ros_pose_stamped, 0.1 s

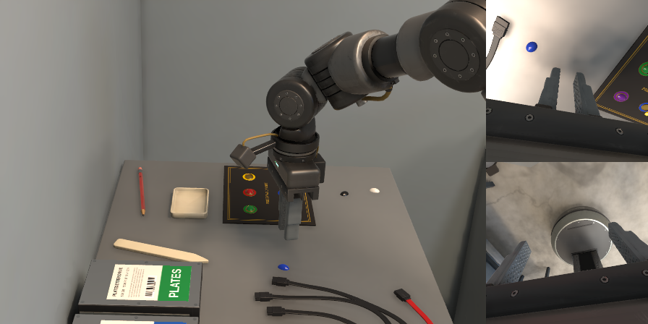R 456 34 64, 0 0 -100, 0 -100 0, 110. L 357 737 36, 0 0 -100, 93 37 0, 21. Camera -678 673 629, 90 12 -43, 15 -99 4
right_pose: {position: {x: 0.4558, y: 0.0342, z: 0.0636}, orientation: {x: 1.000, y: 0.000, z: -0.001, w: 0.000}}
right_gripper: {position: 0.1100}
left_pose: {position: {x: 0.3574, y: 0.7368, z: 0.0356}, orientation: {x: 0.560, y: 0.829, z: 0.002, w: 0.001}}
left_gripper: {position: 0.0206}

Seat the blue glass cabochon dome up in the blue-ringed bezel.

right_pose: {position: {x: 0.4558, y: 0.0342, z: 0.0636}, orientation: {x: 1.000, y: 0.000, z: 0.000, w: 0.000}}
left_pose: {position: {x: 0.3307, y: 0.7340, z: 0.0333}, orientation: {x: 0.686, y: 0.728, z: 0.001, w: 0.001}}
